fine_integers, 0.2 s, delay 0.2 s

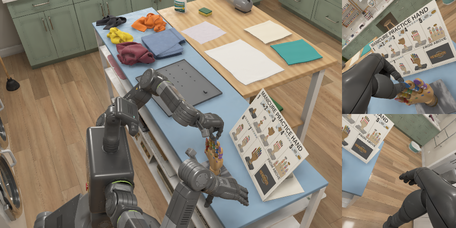R 412 -401 322, 0 0 -100, 100 0 0, 96, tips 15 -12 123, 21 106 124, 4 106 125, -13 107 122, -28 104 102. L 488 -96 283, 12 3 -99, -96 -26 -12, 0, tips 15 -41 124, 17 -54 125, 7 -45 63, -10 -42 56, -22 -41 51. Base. Camera 146 -986 1296, 14 72 -68, 97 -24 -5
41181,-40062,32192,22209,22219,63,9600,1496,-1206,12306,2111,10565,12424,395,10633,12532,-1254,10669,12163,-2814,10436,10223,48758,-9573,28284,-24229,18452,-1153,0,1504,-4147,12405,1657,-5382,12534,676,-4538,6276,-994,-4199,5603,-2173,-4128,5077,0,0,0

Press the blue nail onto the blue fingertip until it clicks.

41163,-40076,32193,22211,22219,59,9600,1492,-1200,12307,2112,10562,12425,393,10631,12533,-1256,10666,12164,-2816,10434,10224,49159,-9466,27974,-24007,17953,-1729,0,1681,-5236,12011,1823,-4414,12139,676,-4536,6260,-1042,-4150,5664,-2117,-4086,5104,-9,-6,-4
